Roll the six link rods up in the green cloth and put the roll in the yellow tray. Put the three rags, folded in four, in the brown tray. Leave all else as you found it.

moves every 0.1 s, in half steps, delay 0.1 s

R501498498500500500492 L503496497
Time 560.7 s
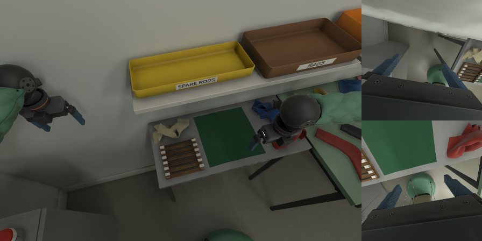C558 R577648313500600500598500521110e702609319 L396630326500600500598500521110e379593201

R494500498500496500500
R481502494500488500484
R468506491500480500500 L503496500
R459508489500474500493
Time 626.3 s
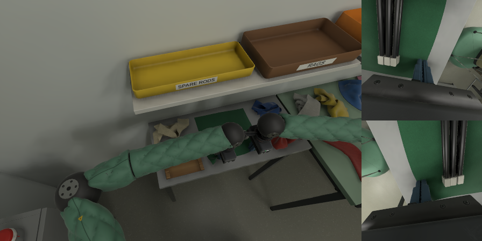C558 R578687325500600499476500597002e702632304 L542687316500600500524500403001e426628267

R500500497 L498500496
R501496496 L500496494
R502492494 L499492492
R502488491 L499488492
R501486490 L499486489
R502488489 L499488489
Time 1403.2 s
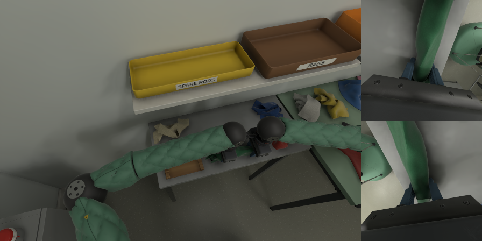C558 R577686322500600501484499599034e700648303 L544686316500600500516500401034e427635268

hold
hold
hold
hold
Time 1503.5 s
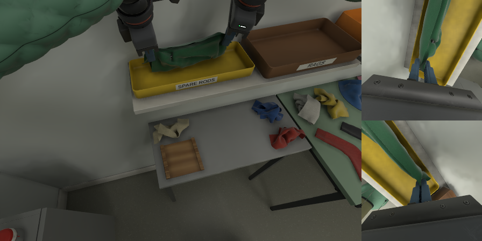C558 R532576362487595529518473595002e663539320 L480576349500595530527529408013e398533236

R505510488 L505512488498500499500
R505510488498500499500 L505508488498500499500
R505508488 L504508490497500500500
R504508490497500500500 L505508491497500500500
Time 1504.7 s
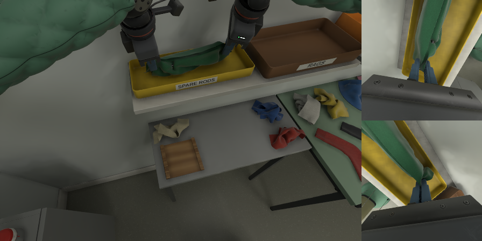C558 R533581359487595527518476595002e664542320 L480581346501596528527527407013e398535234

hold
R504498493 L504500493
R505502488498500499500 L505502488498500499500
R505506485 L505506485
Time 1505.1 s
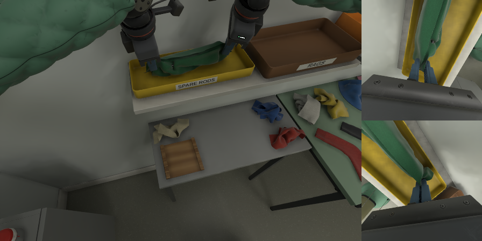C558 R533581359487595527518476595002e664542319 L480581345501596528527527407013e397535234

R506508484 L506506484497500500500
R506508484497500500500 L507508485
R506508487 L507506485
R505508488 L506508487498500499500
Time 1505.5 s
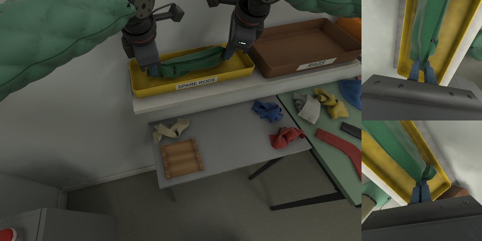C558 R534583356488596525518477596002e665544319 L481584342501597526527525407013e397536233

R503510487497498500500 L505508488
R503510487 L504508490497500500500
R505510488497500500500 L504510490497500500500
R505510491 L505510491496500499500
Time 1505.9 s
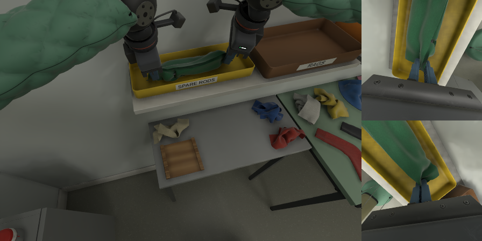C558 R534586354488596524518479596002e665545319 L481586340501597525527524407013e396537232

R505510491497500497500 L505510491
R504506493 L504506493
R504504493 L504504493
R504500495499500502500
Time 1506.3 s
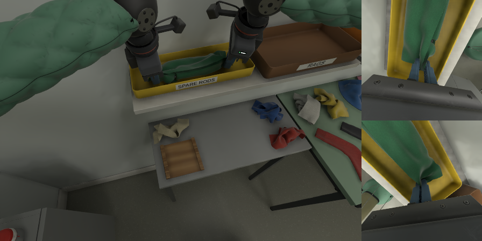C558 R535588352489597522517480596002e665546319 L482588339502597523527522406013e396538232

R503498497 L503500497499500502500
hold
hold
hold
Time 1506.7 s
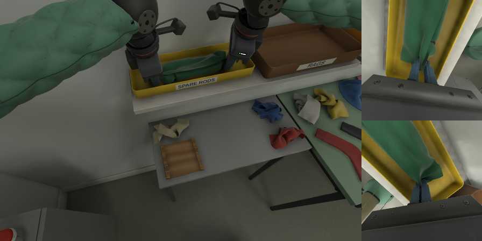C558 R535589352488597521518481597002e665547319 L482589339502597523527521406013e396538232

hold
hold
hold
hold
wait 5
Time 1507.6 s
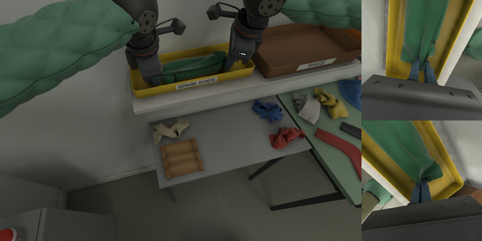C558 R535589352488597521518481597002e665547319 L482589339502597523527521406013e396538232

hold
hold
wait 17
R503500497498500499500 L504498498496500499500
R503502497494500498500 L504500498494500498500
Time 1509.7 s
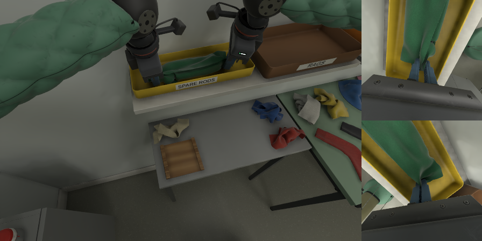C558 R535589352488597521518481597002e665547319 L482589339502597522527521406013e397538232

R503502500491500498500 L503502497491500498500
R503502500491500498500 L503504497491500498500
R504502498491500498500 L504502498491500498500
R503502497493500499500 L503502497493500499500
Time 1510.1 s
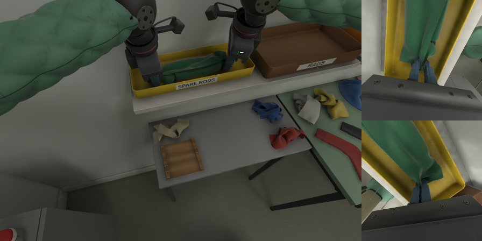C558 R535590352490598516517486597002e664547319 L482590339504599517528515405013e397538234

L501500498
Le508498512
hold
hold
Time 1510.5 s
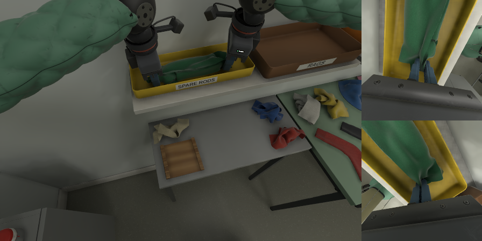C558 R535590352490599514517488598002e663547319 L482590339504599514528513405012e398537234

hold
hold
hold
hold
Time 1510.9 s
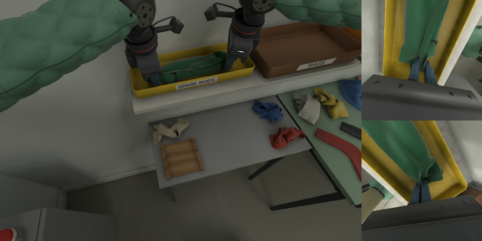C558 R535590352490599514518488598002e663547319 L482590339504599514528513405012e398537234

R504496498500500500510 L504498498500500500510
R504496498500500500506 L504498498500500500503
R503498497500500500508 L503498497500500500504
R502498494500500500497 L502498494
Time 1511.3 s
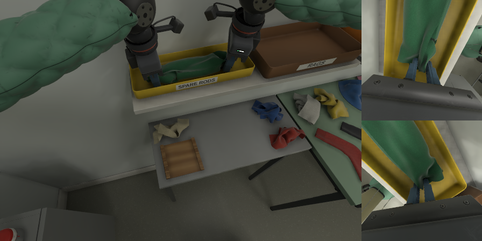C558 R535590352490599514518488598011e664547319 L482590339504599514528512405022e398537234

R502498491 L504498493
R501496490500500500503 L505498491499500502504
L505498491
hold
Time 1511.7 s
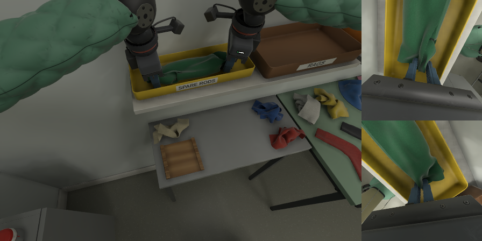C558 R534590351491599513518488598012e663547319 L482590338504599514528512405023e398537234

R503498497
hold
R503496497
R504492498 L504494498
R504488498 L504490498
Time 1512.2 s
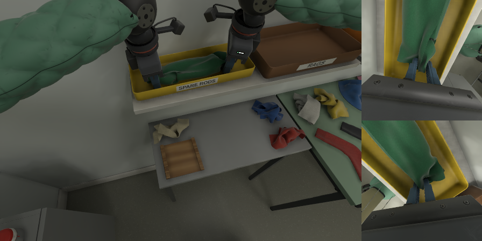C558 R534590351491599513518488598013e663547319 L482590338504599513528512405023e398537234

R504484498 L503482497
R503480497 L501478498
R503476497 L500474497
R504474498 L500474497
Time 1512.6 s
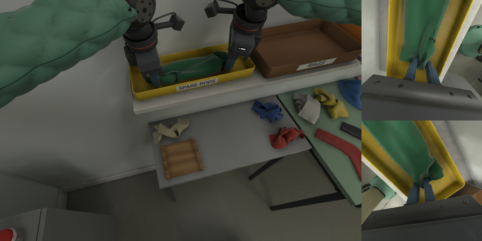C558 R535587351491599513518488598013e663546319 L482587338504599514528512405023e397536234

R504472498 L500472497
R507472498499500502507 L501474498501500498504
R508472499500500503500 L500472497
R510470501500500506511 L497470497501500496507
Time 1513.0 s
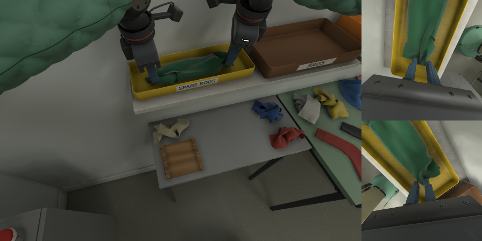C558 R535581351490599513518489598020e664544319 L481582337505599514528512405027e397535233

R510468501498500509500 L494466498502500491500
R513466503496500510507 L489464498504500490504
R516466503497500513500 L487464497502500489500
R516466503497500513506 L487464497503500487505e495498490
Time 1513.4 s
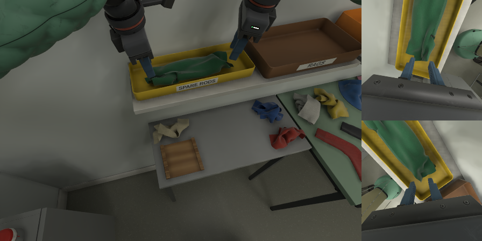C558 R537575352483598512518491598033e669543318 L479575337511598516529512405036e395534229

R516468503497500513500 L490468496503502487500e494496489
R514470502498500511506 L491472498504500490504e497498495
R514478502499500510500e511502496 L491478498502500491500
R509482502 L496482499501500493500
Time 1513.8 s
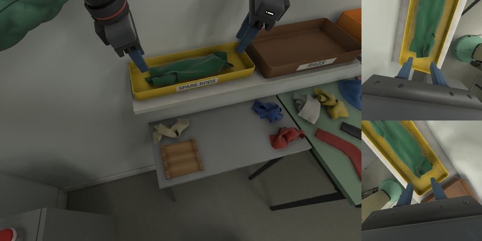C558 R540570353475596510519495598045e674543317 L476570337519597518529511405045e392532225

R504488501500500503500 L498488499
hold
R503498497
L504496498
hold
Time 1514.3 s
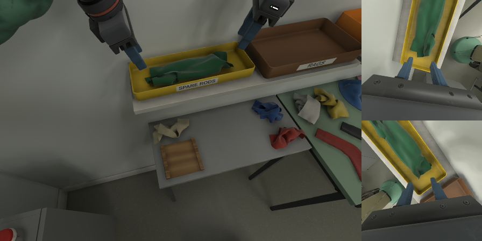C558 R540569353474596510519495598045e674543316 L476569337521596518530511405045e392532224

hold
L505496497
hold
hold
hold
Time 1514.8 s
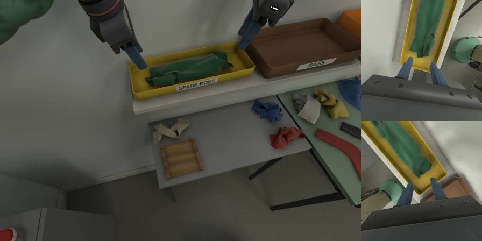C558 R540569353474596510519495598045e674543316 L476569337521596518530511405045e392532224

R498498496497506500500 L500496497
R492498493494514498503 L497496497
R487500491493520496500 L493496496
R485500490491524498500 L491496495
R484500488491528498500 L491496495
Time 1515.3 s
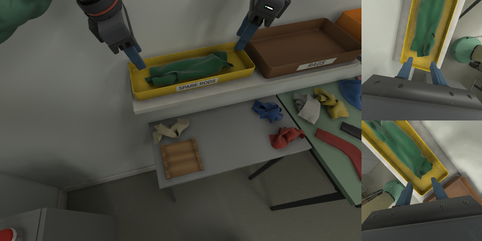C558 R538569352476597509527498596048e672542317 L475569337521596518530511405045e392532224

R484500488490528496503 L491496495
R481500489490530496500 L491498495
R481500489488532495500 L491498495
R479500484488532495500 L494496495
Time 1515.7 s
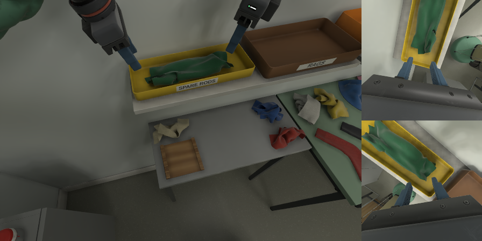C558 R534570350480598506546504589051e666543319 L472569336521596518530511405045e391532222

R476500485487534497503 L494496495
R478500486488534495500 L495496496
R476500485488534495500e455500509 L497496497
R476502485488534495500
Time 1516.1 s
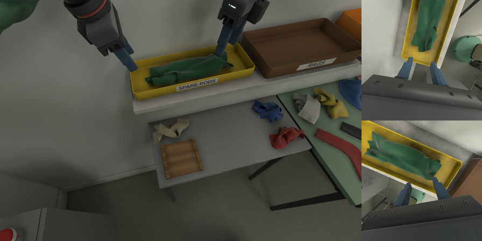C558 R528570348485599501569509572054e657543321 L470569336521596518530511405045e390532221

R476502485488534495503
R478502486488532495500
R478502486490528496500
R478504486491526495500
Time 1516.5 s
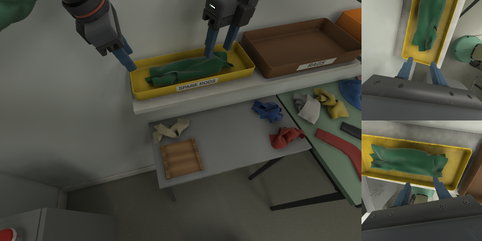C558 R523571345488599496584512553057e650543322 L470569336521596518530511405045e390532221

R478504486491524495503
R478504486494522495500
R484504488494518495500
R482510487495516493500
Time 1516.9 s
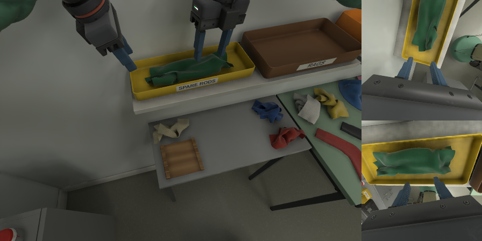C558 R518573343491599492592511537060e644544323 L470569336521596518530511405045e390532221

R484516488497514492500
R484522488496512489500
R485524490498510487500
R488524490498508487500
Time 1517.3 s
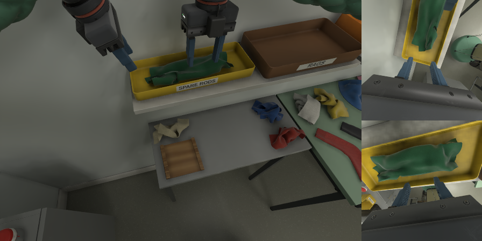C558 R514577341497599490596505528060e637545323 L470569336521596518530511405045e390532221

R491518492498506490500
R497508495
hold
hold
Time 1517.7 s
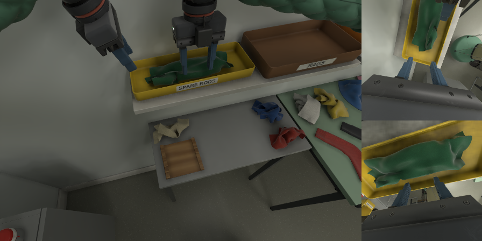C558 R512581340503599488597500525060e634545323 L470569336521596518530511405045e390532221

hold
R504502495503500500500e489496501
R504508493504500501500
R504512493504500501500
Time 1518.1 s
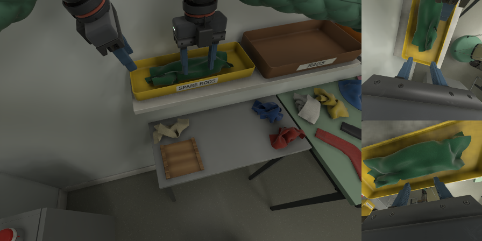C558 R512581340503599489597500525060e634545323 L470569336521596518530511405045e390532221

R504516493504500501500
R505518494
R505520494502500501500
R504520495502500501500
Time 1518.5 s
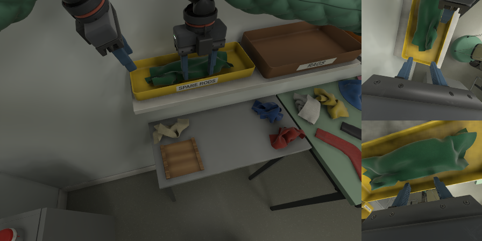C558 R512585338502600492597500525060e636547323 L470569336521596518530511405045e390532221

R504520495503500500500
R503516497
R501512496502500501500
R501506498503500503500
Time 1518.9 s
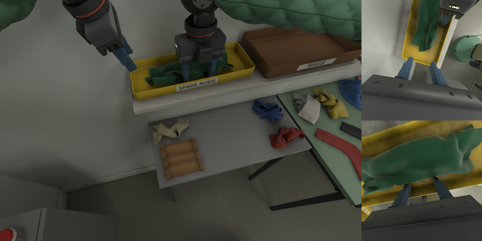C558 R512590338502600493597499525060e636549322 L470569336521596518530511405045e390532221

R503502500504500501500
R503498503504500501500
R502498504504500501500
R499498507507500501500
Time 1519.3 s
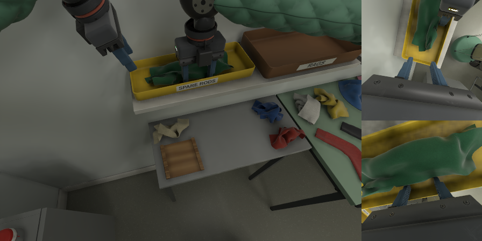C558 R512591339501600496597500525060e637549322 L470569336521596518530511405045e390532221

R499498507509500502500
R501498508509500502500
R501498508507500501500
R499498510507500501500
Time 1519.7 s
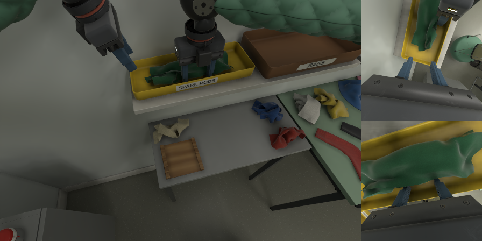C558 R512591341500600501597500525060e637548323 L470569336521596518530511405045e390532221

R499498507506500502500
R500498506504500501500
R502498504504500501500
hold
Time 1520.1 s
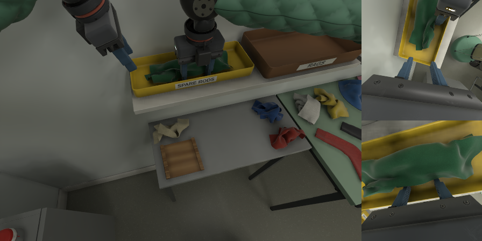C558 R511591342499600504597500525060e637548323 L470569336521596518530511405045e390532221

hold
R503498500
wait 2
R504496495498500499500
R504492493
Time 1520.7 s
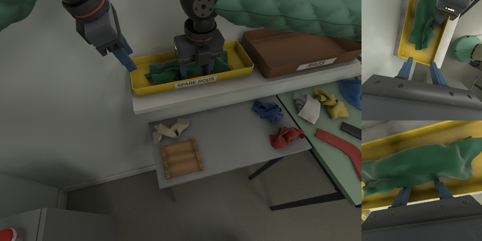C558 R511591343499600505597500525060e637548323 L470569336521596518530511405045e390532221

R505488491498500499500
R505484491
R504478493
R503472497
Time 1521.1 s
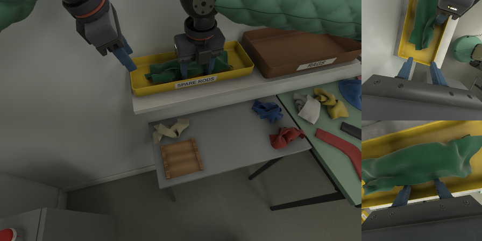C558 R511589342500600504597499525060e637547323 L470569336521596518530511405045e390532221

R503464497
R504460498500498500500e486478504
R504456498
R506456500500496500500
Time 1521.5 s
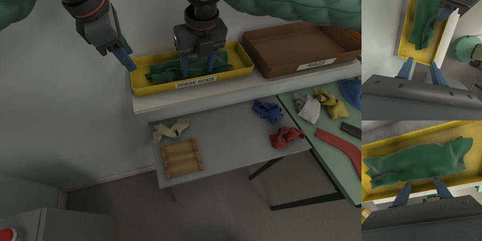C558 R512582342500600504597499526060e637542323 L470569336521596518530511405045e390532221

R505464497
R505476497500496500497
R506486500500494500500
R507492501499492502496
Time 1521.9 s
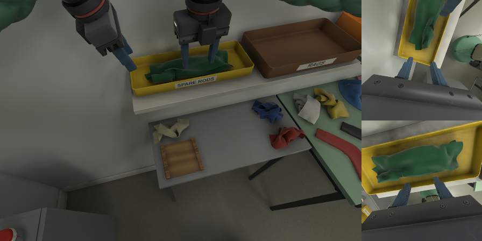C558 R512576342500600504596499528060e637540324 L470569336521596518530511405045e390532221

R510496501500490503500
R510496501502486501500 L504498498500500500497
R511496502502482501500 L508498499
R513496503503478503495 L513500500500502500497
